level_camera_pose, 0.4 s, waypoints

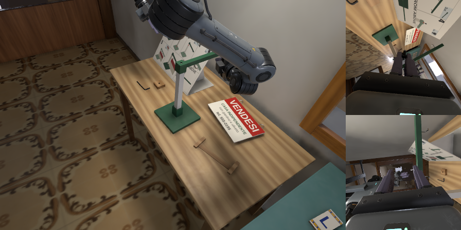R 193 428 722, -19 8 98, 11 99 -6, 52. L -54 466 976, 54 69 -48, 84 -51 20, 12. Base. Camera 790, 2 74 68, 100 -3 0
R548607430481508598511599494052 L486616494554569452584449520012 B500500500

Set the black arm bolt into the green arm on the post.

L498608464554542427583462540000
